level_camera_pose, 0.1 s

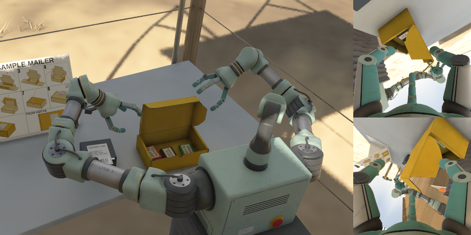R 235 1064 1513, -72 62 -31, 39 0 -92, 124, tips 0 -70 147, 60 35 147, -61 35 147. L -48 1078 1343, 66 69 31, -41 -2 91, 83, tips 0 50 147, 42 -24 147, -43 -25 147. Base. Camera 1291, 8 62 78, 99 -12 0
R559766628428562469539500408124t500500500i500500500m500500500 L488770586566569531459498591083t500500500i500500500m500500500 B500500500

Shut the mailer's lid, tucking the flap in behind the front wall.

L492766600571563531461499592122t500520500i518490500m482490500
